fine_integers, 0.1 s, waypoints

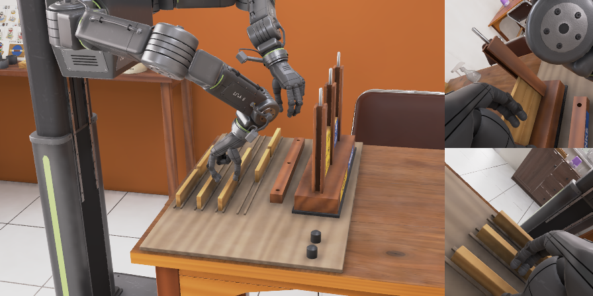R 411 -141 836, 7 1 -100, -100 -3 -7, 30, tips 13 18 104, 20 61 106, 5 61 105, -8 34 55, -18 33 50. L 533 -18 973, 2 1 -100, -77 64 -1, 30, tips 12 -18 105, 20 -61 105, 5 -61 105, -8 -34 55, -18 -33 50. Base. Camera 828 -1475 1479, -28 88 -38, 96 29 -3
41102,-14132,83571,-22160,21488,-674,3039,1273,1766,10448,2000,6062,10559,545,6068,10492,-838,3404,5536,-1752,3322,5018,53302,-1775,97307,-13283,28192,-30,3050,1248,-1774,10477,1985,-6090,10539,543,-6078,10550,-818,-3362,5539,-1791,-3287,5003,0,0,0

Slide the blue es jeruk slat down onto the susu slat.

41351,-14266,81571,-22159,21491,-678,2066,1275,2285,10448,2000,5434,10559,545,5654,10492,-842,3424,5544,-1724,3323,5036,52867,-339,96807,-11346,28997,-6,3188,1247,-1733,10481,1982,-6096,10537,541,-6084,10547,-823,-3361,5549,-1747,-3297,4910,-17,23,1
